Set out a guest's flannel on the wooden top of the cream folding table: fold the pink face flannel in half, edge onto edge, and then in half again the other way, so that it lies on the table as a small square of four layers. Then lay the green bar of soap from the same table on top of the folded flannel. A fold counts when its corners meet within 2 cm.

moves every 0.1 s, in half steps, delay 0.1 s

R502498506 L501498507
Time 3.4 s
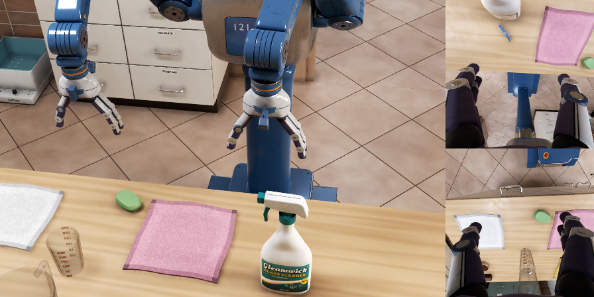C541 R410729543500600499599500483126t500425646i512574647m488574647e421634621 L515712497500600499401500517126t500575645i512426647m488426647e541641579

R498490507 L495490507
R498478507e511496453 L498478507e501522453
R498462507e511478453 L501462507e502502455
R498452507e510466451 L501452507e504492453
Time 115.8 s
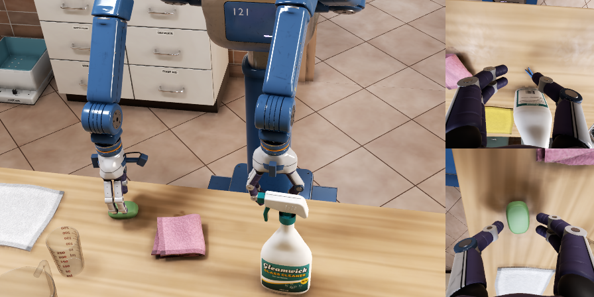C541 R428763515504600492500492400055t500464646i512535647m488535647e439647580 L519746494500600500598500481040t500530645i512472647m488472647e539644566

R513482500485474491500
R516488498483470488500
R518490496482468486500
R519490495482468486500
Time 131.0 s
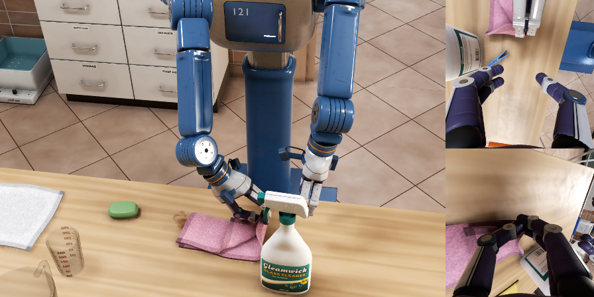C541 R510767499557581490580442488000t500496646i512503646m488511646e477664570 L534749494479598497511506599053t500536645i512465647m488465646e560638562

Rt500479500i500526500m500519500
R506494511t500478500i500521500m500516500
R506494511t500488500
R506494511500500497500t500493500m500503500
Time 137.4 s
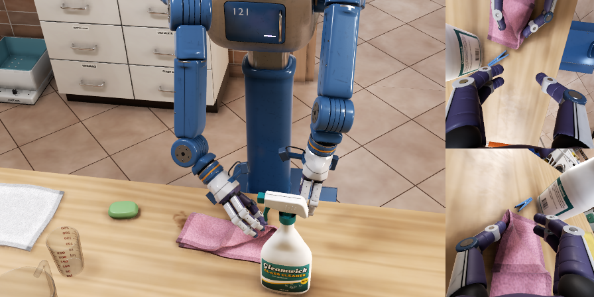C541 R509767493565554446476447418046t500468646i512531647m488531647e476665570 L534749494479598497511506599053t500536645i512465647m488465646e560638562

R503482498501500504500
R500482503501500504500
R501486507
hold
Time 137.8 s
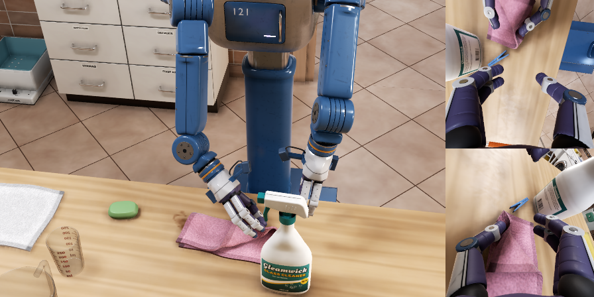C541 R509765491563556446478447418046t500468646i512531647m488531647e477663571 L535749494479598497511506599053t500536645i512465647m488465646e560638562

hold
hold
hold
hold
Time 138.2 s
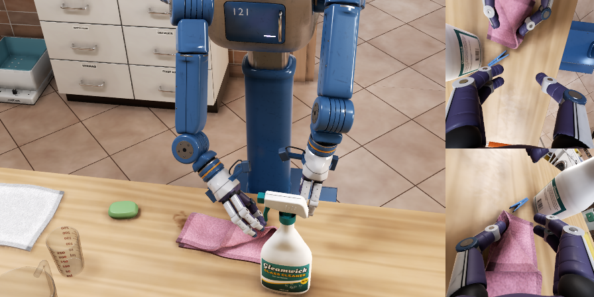C541 R509764491563556447478447418046t500468646i512531647m488531647e477662571 L534749494479598497511506599053t500536645i512465647m488465646e560638562

R502498506
hold
hold
hold
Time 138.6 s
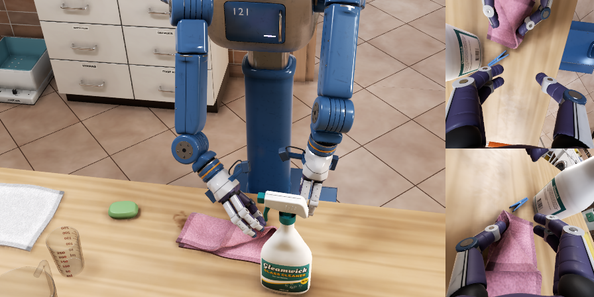C541 R509764491563556447478447418046t500468646i512531647m488531647e477662571 L534749494479598497511506599053t500536645i512465647m488465646e560638562

R504506505
R502516503
R499516498
R495506491
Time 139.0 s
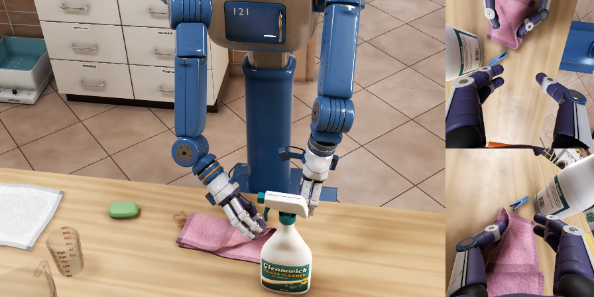C541 R508767490563556447478447418046t500468646i512531647m488531647e476664570 L535749494479598497511506599053t500536645i512465647m488465646e560638562

R494500487
R493496485500498500500
R490496487
R490494487
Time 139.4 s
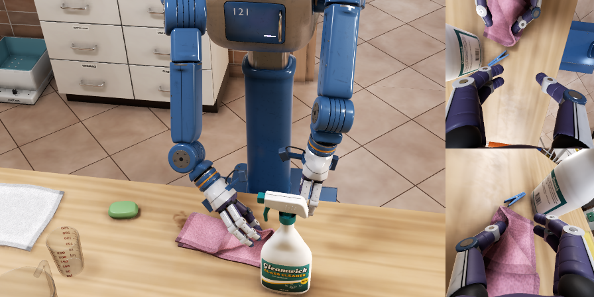C541 R506767486563556447478447418046t500468646i512531647m488531647e473667569 L535749494479598497511506599053t500536645i512465647m488465646e560638562

R490494487
R491494489
R496496495
hold
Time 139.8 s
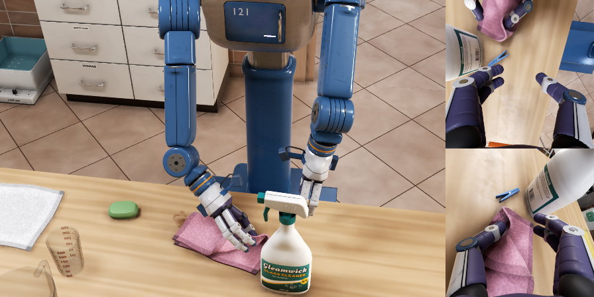C541 R504767482563556447478447418046t500468646i512531647m488531647e470669568 L534749494479598497511506599053t500536645i512465647m488465646e560638562

R505496509
hold
hold
hold
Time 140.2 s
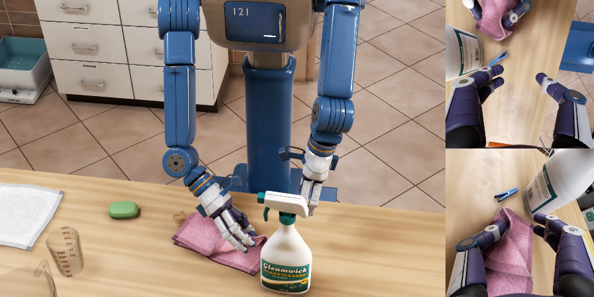C541 R504767482563556447478447418046t500468646i512531647m488531647e470669568 L535749494479598497511506599053t500536645i512465647m488465646e560638562

hold
R504484515500500497500
R503472520
R502466522503502498500
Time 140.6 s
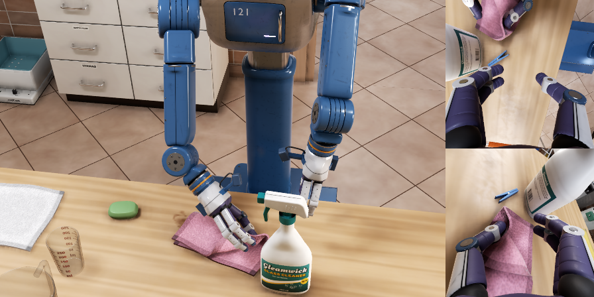C541 R504765483564556447478448418046t500468646i512531647m488531647e470668568 L534749494479598497511506599053t500536645i512465647m488465646e560638562

R499468521508504497500
R496472521513504500500
R495476519517506502500
R494476518521508504500
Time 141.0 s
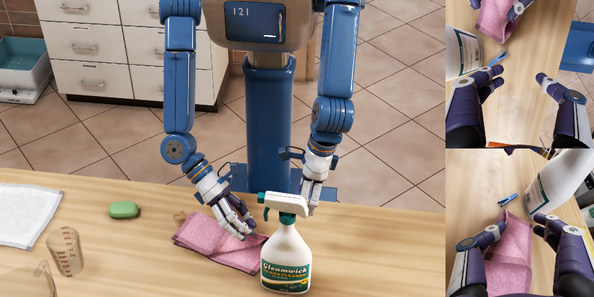C541 R502760486562559449475453415046t500468646i512531647m488531647e471661570 L534749494479598497511506599053t500536645i512465647m488465646e560638562

R494478518522508505500
R494482518521508507500
R495486517521508507500
R495490517523508507500
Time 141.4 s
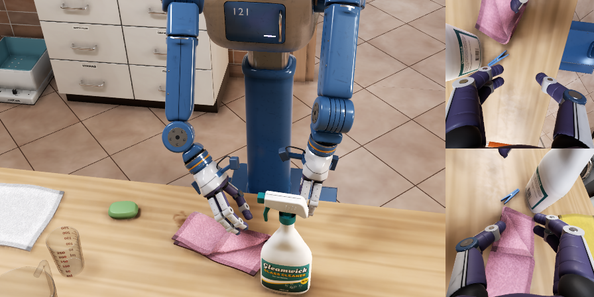C541 R500757488556569454471465411046t500468646i512531647m488531647e473655573 L535749494479598497511506599053t500536645i512465647m488465646e560638562

R494494518525510509500
R492500519526510510500
R494502518527510512500
R492504516527512512500
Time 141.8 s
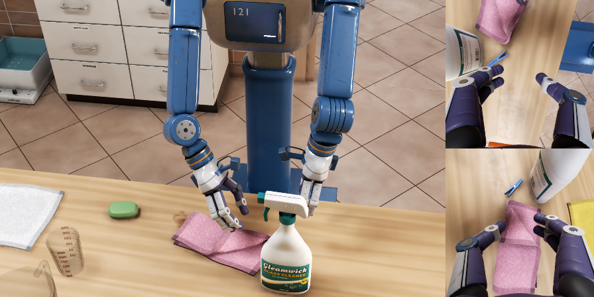C541 R498756490549580464467479408046t500468646i512531647m488531647e475652574 L535749494479598497511506599053t500536645i512465647m488465646e560638562

R491506517527512512500
R491506517527512512500
R492506516527510512500
R496504514523508513500
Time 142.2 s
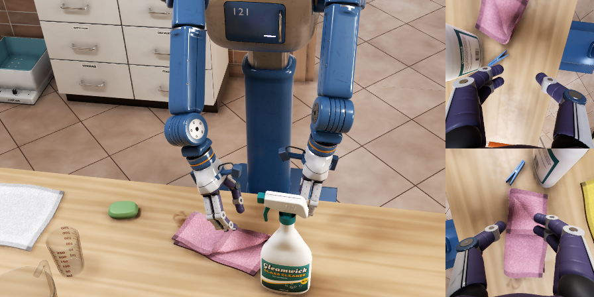C541 R495758492538589476460493409046t500468646i512531647m488531647e476654574 L534749494479598497511506599053t500536645i512465647m488465646e560638562

R497502512516506510500
R500500513509504505500
hold
hold
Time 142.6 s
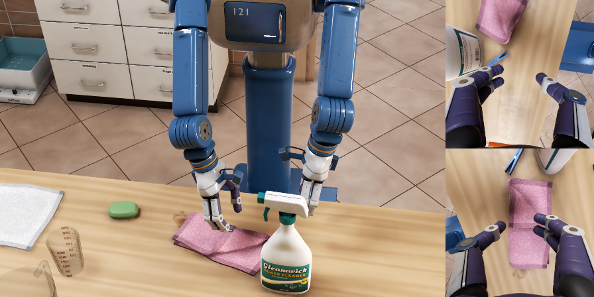C541 R494759493532594484456500410046t500468646i512531647m488531647e476656573 L535749494479598497511506599053t500536645i512465647m488465646e560638562

hold
R505496506
R505498506t500501500i500499500
R507506502497494502500t500504499i500497499m500497499
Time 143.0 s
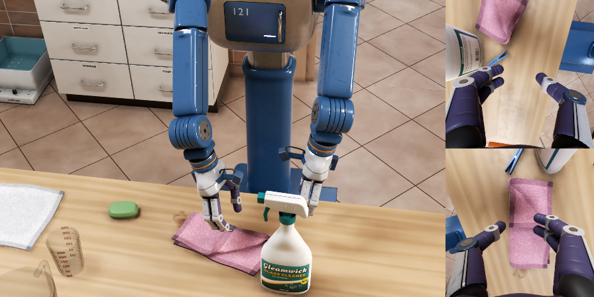C541 R494759493532593484456500410046t500468646i512531647m488531647e476656573 L534749494479598497511506599053t500536645i512465647m488465646e560638562

R507514499494488505500t500501500i500499500m500499500
R509520495492486509500t500504500i500497500m500497500
R509524495492486509500t500499500i500501500m500501500
R509526498493486508500t500500501i500499500m500499500
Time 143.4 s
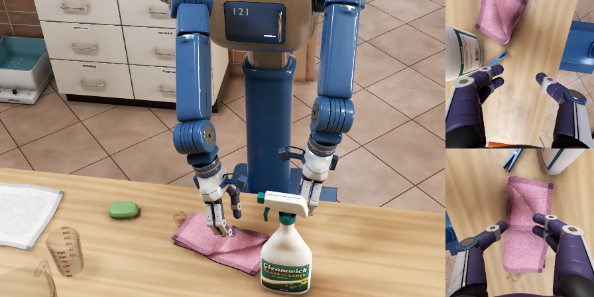C541 R494763491528594483463494407041t500471645i512529646m488529646e477659572 L534749494479598497511506599053t500536645i512465647m488465646e560638562

R507526502495490504500t500499500
R504526505
R503522508
R503510508
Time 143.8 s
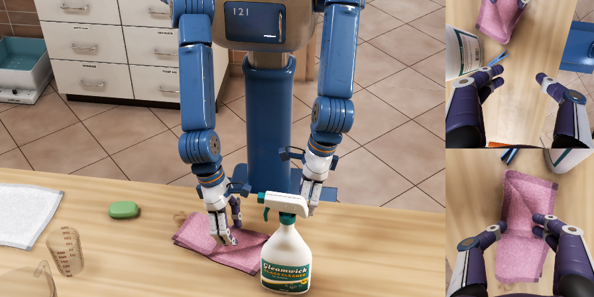C541 R494769490526595482468491406042t500470646i512529646m488529646e477664570 L535749494479598497511506599053t500536645i512465647m488465646e560638562

R505502509
hold
hold
Rm500501500
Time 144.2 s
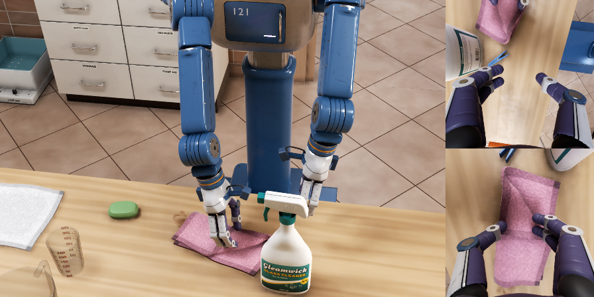C541 R494770489526595482468491406042t500470645i512528646m488529646e477665570 L535749494479598497511506599053t500536645i512465647m488465646e560638562

R505498509
R506500508
R506502508m500500501
hold
